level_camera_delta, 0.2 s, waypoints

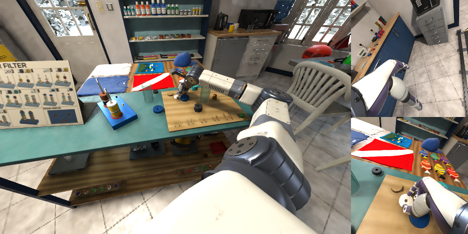R 16 419 638, -33 94 1, 2 0 100, 15, tips 15 25 124, 16 67 125, 6 43 72, -10 40 63, -21 39 57. L -569 242 -544, 0 100 0, 64 0 77, 96, tips 15 12 123, 21 -106 124, 4 -106 125, -13 -107 122, -28 -104 102. Base. Head -43 44. Camera 446, 0 69 72, 100 0 0

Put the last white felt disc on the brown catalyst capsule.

R500501500500500500485t500512497i501487497m500500497r500500497l501500498 L500500500
